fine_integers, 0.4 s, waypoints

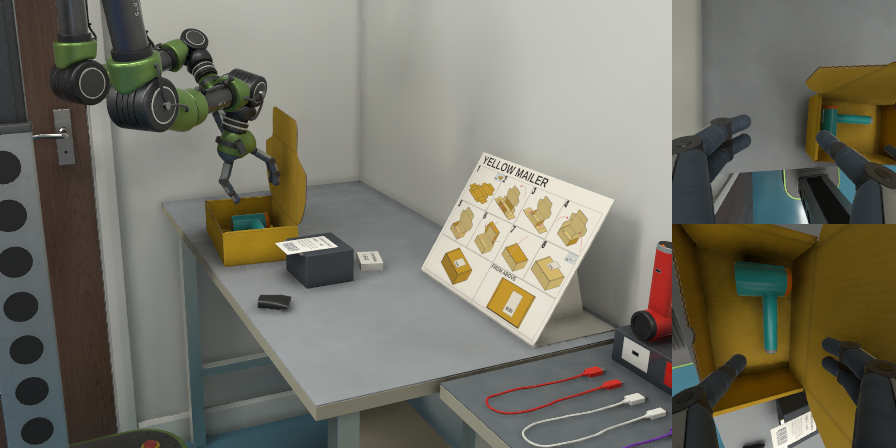R 421 32 946, 36 0 -93, 93 -2 36, 83, tips 0 -51 146, 12 49 147, -12 49 147. L 445 277 1035, 33 -11 -94, -15 -99 6, 70, tips 0 44 144, 12 -43 145, -12 -43 145. Base. Camera -164 -1618 1429, 41 86 -31, 90 -43 0
42060,3178,94633,20399,20046,3853,8272,0,-5055,14577,1151,4912,14675,-1152,4942,14711,44513,27718,103511,30011,-2051,5306,7018,0,4397,14387,1151,-4328,14480,-1152,-4335,14484,0,0,0

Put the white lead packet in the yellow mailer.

40716,-5869,95667,14476,24451,6112,8324,0,-5032,14558,1152,4965,14671,-1151,5064,14704,44524,27613,103600,30018,-2047,5404,6988,0,4371,14368,1152,-4319,14488,-1151,-4369,14495,16,-21,-1
